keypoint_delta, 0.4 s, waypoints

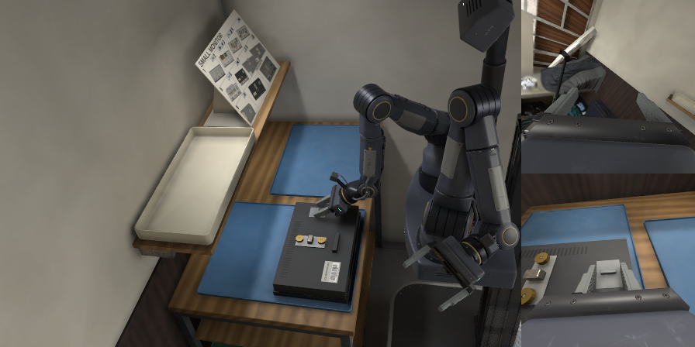R -19 1291 1274, -79 58 19, 24 0 97, 44. L 207 998 705, -87 8 -48, -47 -35 81, 110. Base. Camera 1370, -11 65 76, 98 17 0

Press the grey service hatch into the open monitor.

R520460503493500473507500527 L500500500500500500500500500 B500500500
